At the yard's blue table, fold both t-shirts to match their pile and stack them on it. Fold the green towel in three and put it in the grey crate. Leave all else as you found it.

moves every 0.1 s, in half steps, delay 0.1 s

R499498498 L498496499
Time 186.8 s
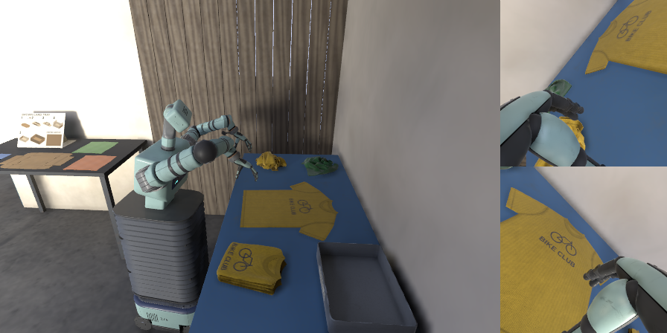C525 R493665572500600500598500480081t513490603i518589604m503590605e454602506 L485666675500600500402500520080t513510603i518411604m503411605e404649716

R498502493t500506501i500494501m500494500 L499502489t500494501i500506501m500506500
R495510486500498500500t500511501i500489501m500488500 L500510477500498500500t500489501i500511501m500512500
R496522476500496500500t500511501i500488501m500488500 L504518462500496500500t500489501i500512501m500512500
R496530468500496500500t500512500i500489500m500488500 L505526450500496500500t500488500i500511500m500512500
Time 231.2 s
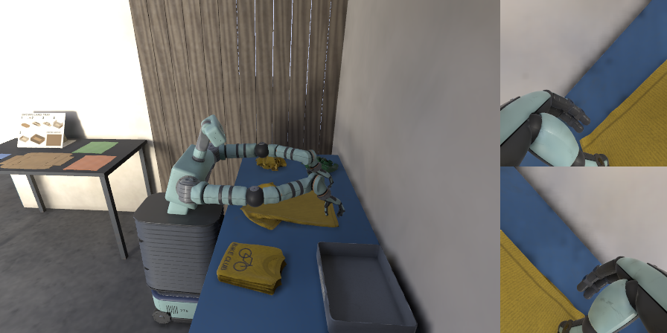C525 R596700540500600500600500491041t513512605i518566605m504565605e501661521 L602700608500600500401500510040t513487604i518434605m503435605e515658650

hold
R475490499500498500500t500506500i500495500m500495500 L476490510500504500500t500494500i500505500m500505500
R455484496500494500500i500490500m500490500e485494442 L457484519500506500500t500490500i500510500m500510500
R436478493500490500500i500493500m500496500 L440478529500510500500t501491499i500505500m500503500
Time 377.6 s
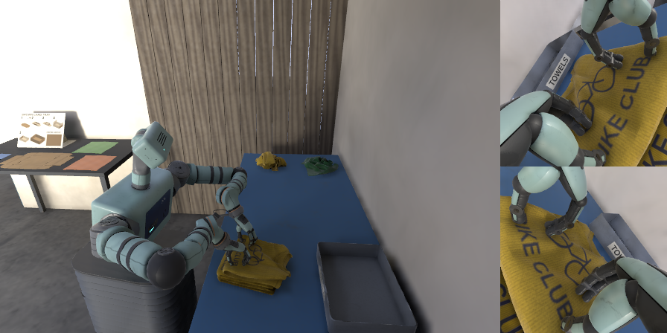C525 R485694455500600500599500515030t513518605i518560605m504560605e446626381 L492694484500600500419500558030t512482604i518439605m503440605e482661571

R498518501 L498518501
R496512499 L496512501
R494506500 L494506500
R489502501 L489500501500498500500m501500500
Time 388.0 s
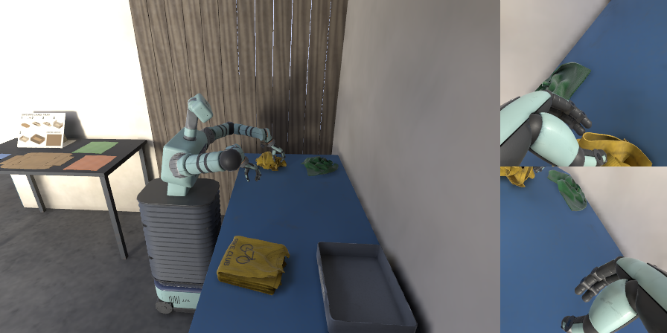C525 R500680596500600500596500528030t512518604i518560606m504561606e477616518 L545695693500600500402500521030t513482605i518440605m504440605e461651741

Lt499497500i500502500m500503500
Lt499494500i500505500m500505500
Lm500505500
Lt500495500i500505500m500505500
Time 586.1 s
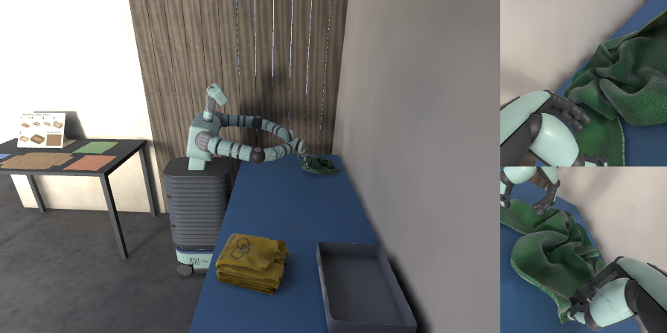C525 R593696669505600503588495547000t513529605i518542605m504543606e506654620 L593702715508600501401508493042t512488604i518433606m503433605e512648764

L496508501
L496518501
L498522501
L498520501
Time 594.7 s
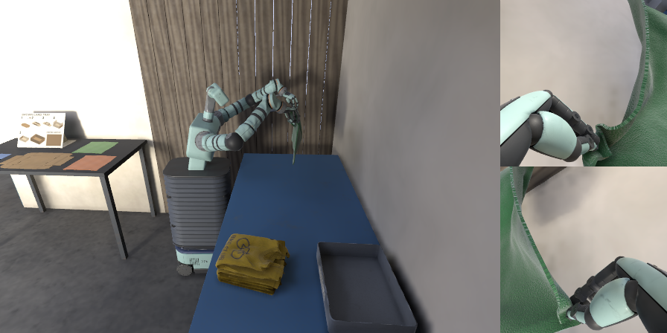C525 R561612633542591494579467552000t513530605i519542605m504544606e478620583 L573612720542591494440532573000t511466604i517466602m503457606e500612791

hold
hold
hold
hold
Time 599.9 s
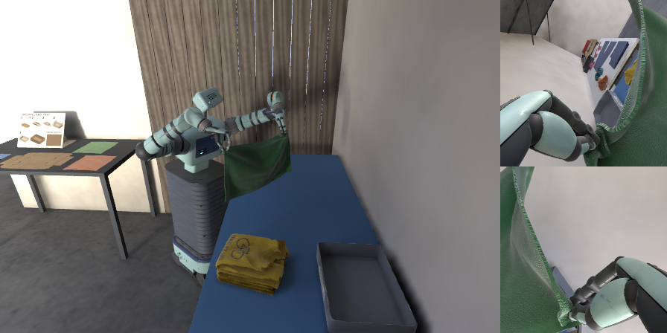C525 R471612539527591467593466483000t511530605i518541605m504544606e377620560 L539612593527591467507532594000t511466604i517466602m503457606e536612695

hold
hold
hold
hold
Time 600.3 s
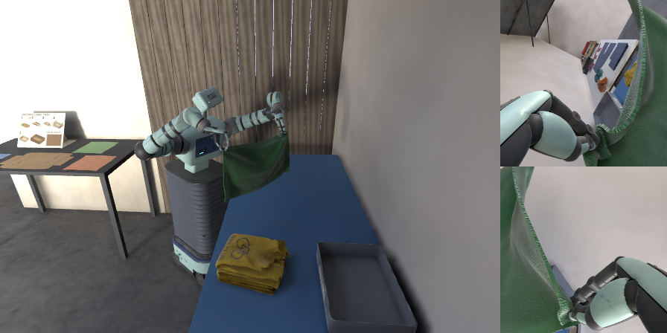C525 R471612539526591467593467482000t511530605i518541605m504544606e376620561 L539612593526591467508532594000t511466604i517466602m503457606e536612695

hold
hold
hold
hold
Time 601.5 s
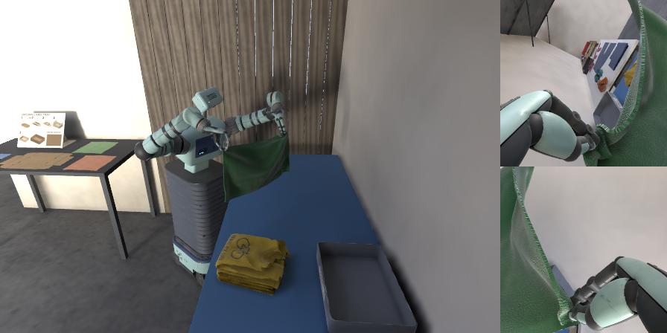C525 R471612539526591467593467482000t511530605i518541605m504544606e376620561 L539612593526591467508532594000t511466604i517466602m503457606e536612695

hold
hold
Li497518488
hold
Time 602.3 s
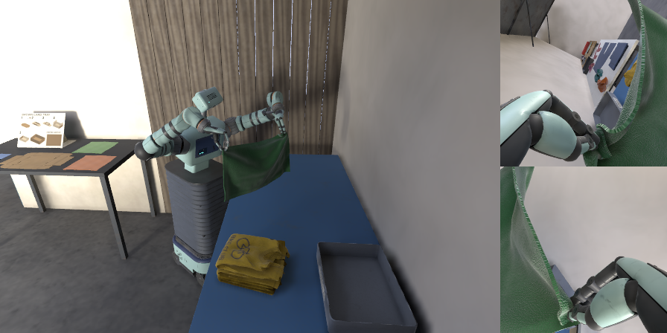C525 R471612539526591467593467482000t511530605i518541605m504544606e376620561 L539612593526591467508532594000t511465604i517466603m503457607e536612695

hold
R502498507 L503498503
R518500519498504499500 L527500507498498501500
R534502536496506499500 L555504511495496503500
R554506552497510497500 L584508512492494506500
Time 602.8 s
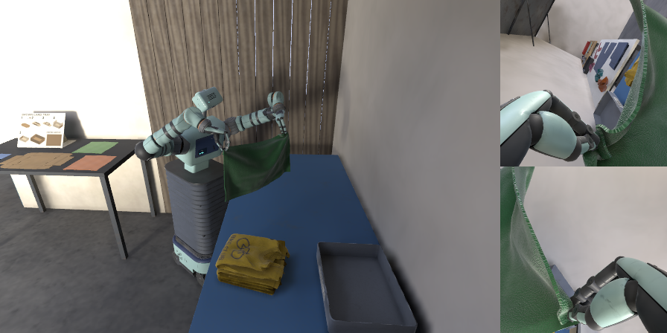C525 R472613540526590466592466481000t511530605i518541605m504544606e377620560 L541612593526590466507533594000t511465604i517466603m503457607e536613695

R566510562497514497500 L602512513490494508500
R566516563495514496500 L604514514490494508500
R560518560495514496500 L598516512490492508500
R554518554495514496500 L587518509488492505500
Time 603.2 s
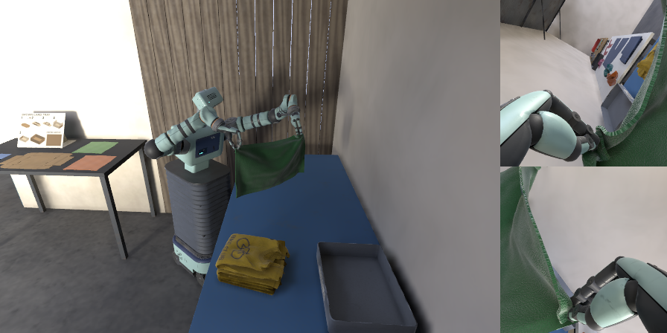C525 R486616552525589461590464474000t511530605i518541605m504544606e389618560 L562616595522590462501539592000t511465604i517466603m503457607e538619696

R551520549495512496500 L581520506488492505500
R548524544495512496500 L575522506490492506500
R543524539495514496500 L567524504490492506500
R538524535495514496500 L561526504490492508500
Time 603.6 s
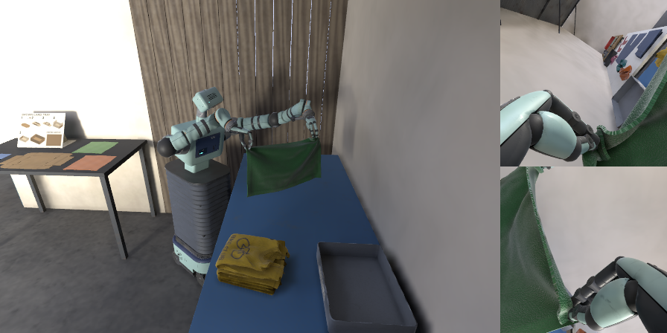C525 R496620561523587456586461467000t511530605i518540605m504544606e403617562 L579620596520588456495545589000t511465604i517466603m503456607e538624692

R533526532495514496500 L553526504490492508500
R528528526495514496500 L543526503490492506500
R523528521495514496500 L534528503490492506500
R519530515497514497500 L526530503490492506500
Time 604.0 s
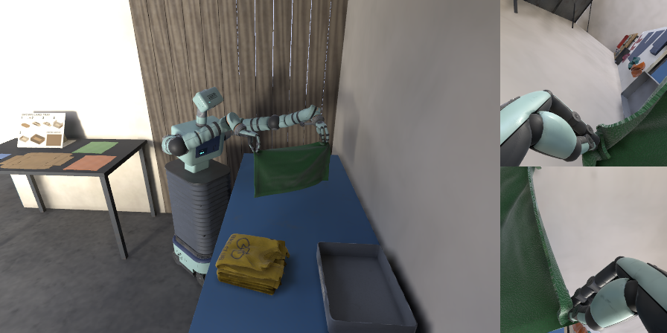C525 R505626568519584450581458460000t510530605i518540605m504544606e414618566 L593626596517585451487551585000t511465604i517466603m503456607e536626685

R514532510497512497500 L518532503490492506500
R509532505497510497500 L510532501493494504500
R504534499 L502534499495496503500
R500540492498502499500 L497538495
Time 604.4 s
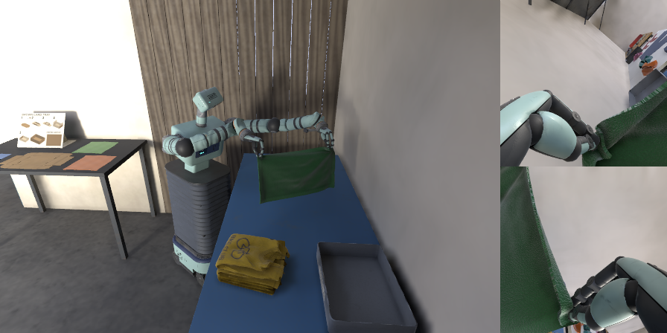C525 R510635570516582445575454453000t510530605i518540605m504544606e421620568 L600635595516582445479557580000t511465604i517466602m503456607e536630683

R499544489 L496542493
R498544491 L495542495
R497540495502500501500 L492540498
R495536505504500501500e501514498 L490536508504502499500
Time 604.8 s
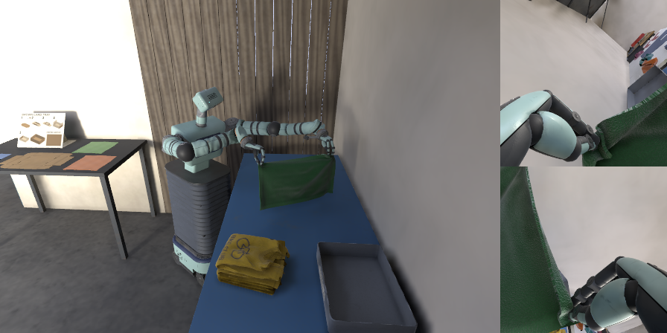C525 R511645568516582444575453452000t510530605i518540605m504544606e421626567 L601645593515582445478557579000t511465604i517466602m503456607e536636682

R492530514506500502500 L489530518506502500500
R490526522508500502500 L487526525506504500500
R488528528508500502500 L485526531508504500500
R490528530508500502500 L485526531508504500500e513514537
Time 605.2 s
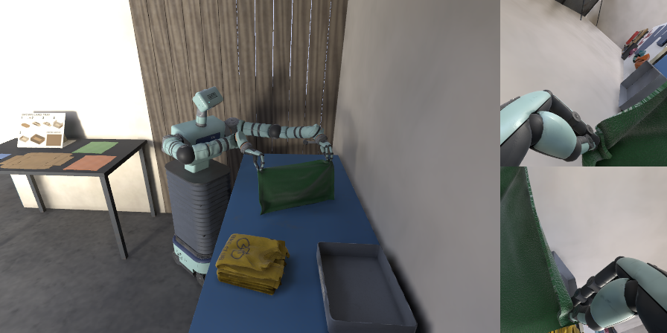C525 R510652570515584447575456451000t510530605i518540605m504544606e421629566 L600652595515584447479555581000t511465604i517466602m503456607e538642687

R490524528508500502500 L488526530508504500500
R493512519 L490514520
R494502507
hold
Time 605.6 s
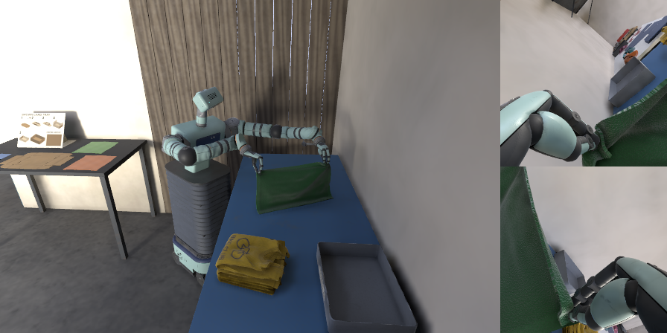C525 R509658576514587452576459449000t510530605i518540605m504544606e423631567 L598659601514587452481550585000t511465604i517466602m503456607e541645696

hold
hold
hold
R496496499 L496494501
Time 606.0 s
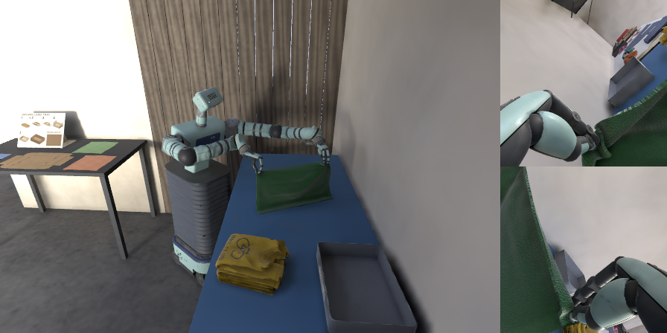C525 R508658576514587452576460448000t510530605i518540605m504544606e423631567 L598659601513587452481550585000t511465604i517466602m503456607e541645696

Ri496476485 L494492500
R496496499
hold
hold
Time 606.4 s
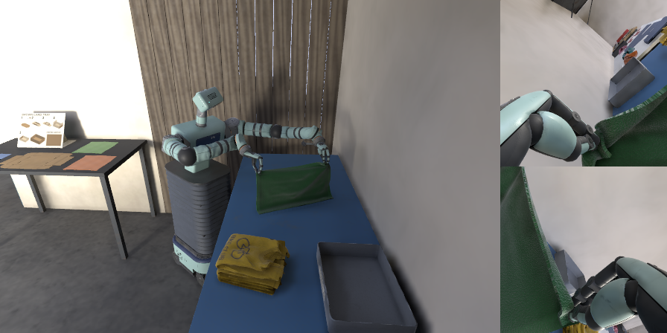C525 R508658576514587452576460449000t510530605i518540605m504544606e422631567 L598658601513587452481550585000t511465604i517466602m503456607e541644696

hold
R492510512504500501500 L492510512504502499500
R489524524508500502500 L489524524509506498500
R490528530510500503500 L488528530510508501500
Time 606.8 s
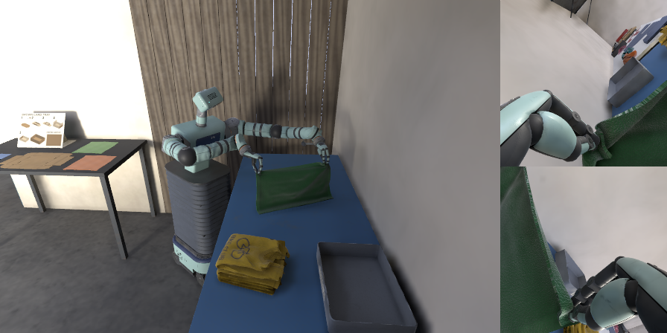C525 R508659576514587452576460448000t510530605i518540605m504544606e422631567 L598658602513587452482550585000t511465604i517466602m503456607e541645697

R489528532510500503500 L487528532510506501500
R487530532510500503500 L487528534510506501500
R487530532512500503500 L485528531510508501500
R488528530512500503500 L487528532512506501500
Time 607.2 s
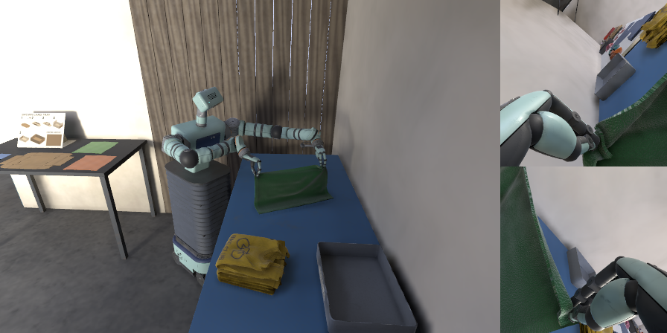C525 R506667584512591459576466445000t510530605i518540605m504544606e424634567 L596667609511591459487542590000t511465604i517466602m503456607e543648703

R487528532510500503500 L487528532513506499500
R487530534509500505500 L487526534511508499500
R487528532509500505500 L487526534510508501500
R487528532510500503500 L487526534510506501500
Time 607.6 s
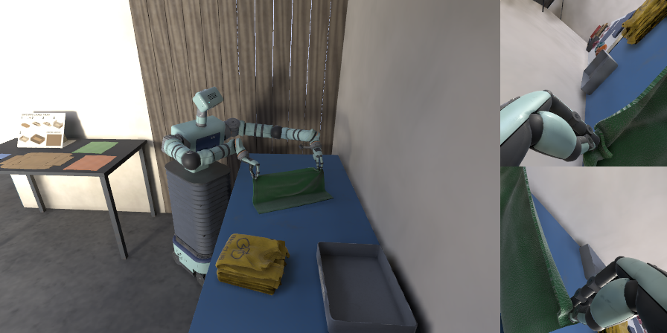C525 R504673590510593466577471443000t510530605i518540605m504544606e426637568 L594673615510593466491535593000t511465604i517466602m503456607e543650709

R489526534510500503500 L487528532510506501500
R487526532512500503500 L487524532510506501500
R488526530512500503500 L487524532512508501500
R488524530510500503500 L488524530510508501500
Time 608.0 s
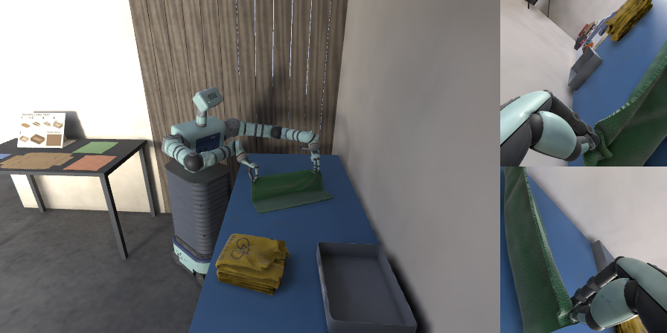C525 R502681599507596474578478441000t510530605i518540605m504544606e428640570 L592681624507596473496527596000t511465604i517466602m503456607e543652714

R488524530508500502500 L488524530510508501500
R487522532508500502500 L488522530510510501500
R489522532510500503500 L488522530508510500500
R488524530510500503500 L490520530508510500500
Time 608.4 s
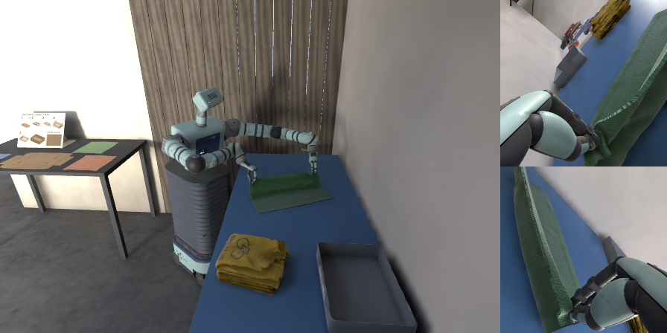C525 R500687606506598480578483440000t510530605i518540605m504544606e431643571 L590687631505598480502519598000t511465604i517466602m503456607e543653718

R488522528508500502500 L490522530510510503500
R488522528508500502500 L488522530510510503500
R488520530510500503500 L488520530508510500500
R490520530510500503500 L488520530508510500500e500500506
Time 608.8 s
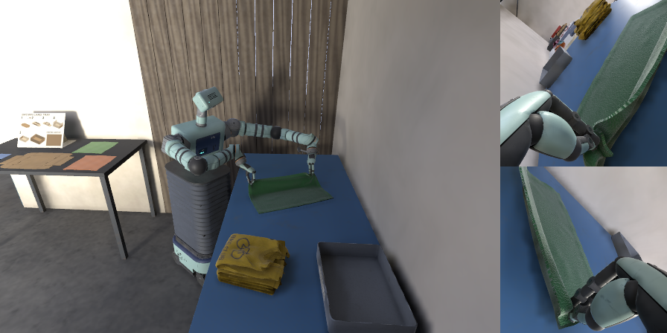C525 R498693612504599487578489439000t510530605i518540605m504544606e433647573 L588693638503599486509513599000t511465604i517466602m503456607e543654721

R490520530508500502500 L488518530510510501500
R488520530508500502500 L488518530510510501500
R488518528508500502500 L488518528508510502500
R490514522508500502500 L492512523506508502500
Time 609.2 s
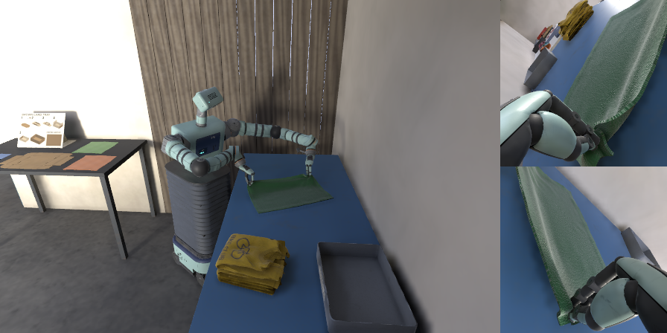C525 R496698619502600493578494438000t510530605i518540605m504544606e435650575 L586698644502600493517507598000t511465604i517466602m503456607e543654724

R492508514 L494506515506506500500
R494502507 L494502507m502518490
L495498503
hold
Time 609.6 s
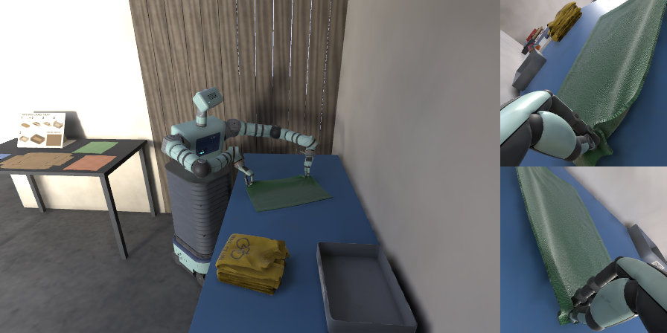C525 R495701623501600496578497438000t510530605i518540605m504544606e436652576 L585701648501600497522503598000t511465604i517466602m503456607e542655725

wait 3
L498496499
L499496498
hold
hold
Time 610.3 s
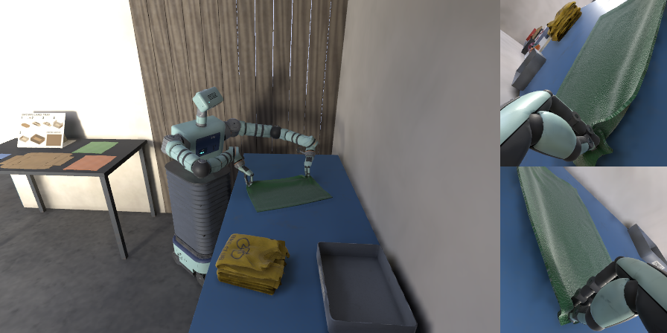C525 R495701623501600496578497438000t510530605i518540605m504544606e436652576 L585701648501600497522503598000t511465604i517466602m502456607e542655725

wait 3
R496502505502500501500 L496500505
R495506509 L495504509502502501500
R492510512504500501500 L494510513504504501500
R492512514 L492514514504506501500
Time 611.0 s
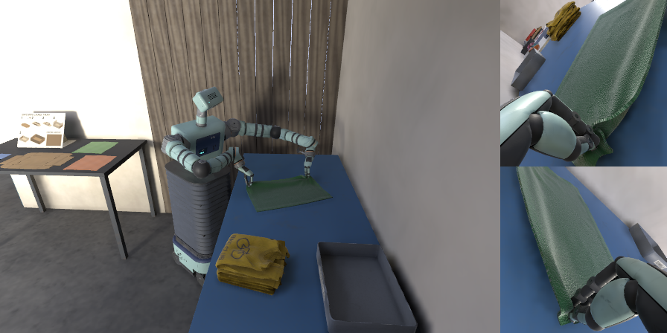C525 R495702624501600497578498438000t510530605i518540605m504544606e436653577 L585702649501600497522502597000t511465604i517466602m502456607e542655725

R492514514504500501500 L492514514504506501500
R492514514504500501500 L494512515504506501500
R492512512504500501500 L494510513504506501500
R494506509 L495506509
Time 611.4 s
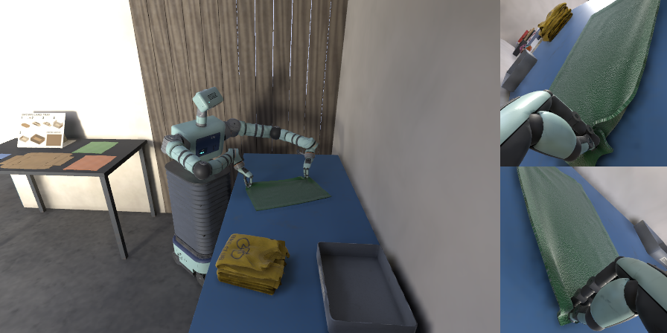C525 R494705626500600500578500438000t510530605i518540605m504544606e436655578 L584705652500600500526500597000t511465604i517466602m502456607e542657726

Ri496476485
R496498501 L496496501502500501500
L496496501
hold
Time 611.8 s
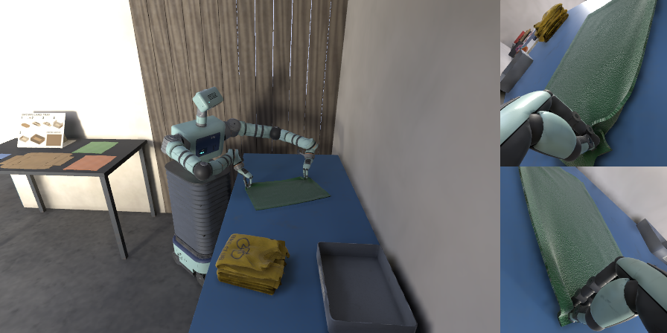C525 R493707628499600501578501438000t510530605i518540605m504544606e437656578 L584707653499600502528499596000t511465604i517466602m502456607e542657726

Rt508537479m500486492 Lt507467481
Rt506527487i498486492m500493495 Lt505477488i499508495m502510494
Rt503505497i500505500m499507499 Lt503499498i501489502m501494498
Rt503489500i500519501m499515500 Lt502516501i501479503m501485499
Rt503486500i500519501m499516500 Lt502520502i501479503m501486499
